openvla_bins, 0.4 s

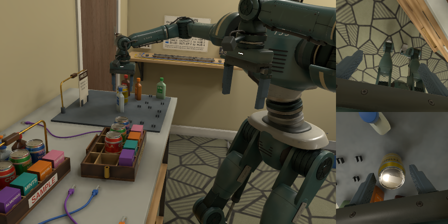R -212 -110 1389, -6 93 36, -100 -5 -4, 67. L 184 -39 742, -6 93 35, -48 -34 81, 110. Base. Camera 1304, 6 -93 -35

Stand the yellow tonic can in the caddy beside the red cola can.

128 130 128 128 129 126 144 128 128 128 128 128 128 255 128 128 128
